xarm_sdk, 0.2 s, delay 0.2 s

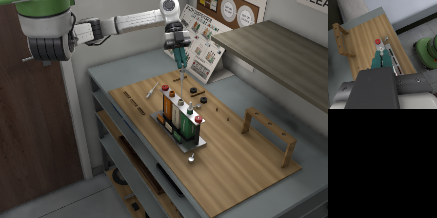R 768 -39 321, -18 -70 -69, -97 25 -1, 7. Base. Camera 154 -934 950, 41 68 -61, 86 -51 0
arm.set_servo_cartesian([767.9, -38.9, 321.3, -179.6, -46.3, -105.0])
arm.set_gripper_position(66)
base.move(0.0, 0.0, 0.0)

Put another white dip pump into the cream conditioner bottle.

arm.set_servo_cartesian([767.5, -38.5, 278.6, -179.6, -46.2, -105.0])
arm.set_gripper_position(0)
base.move(0.1, 0.0, 0.0)
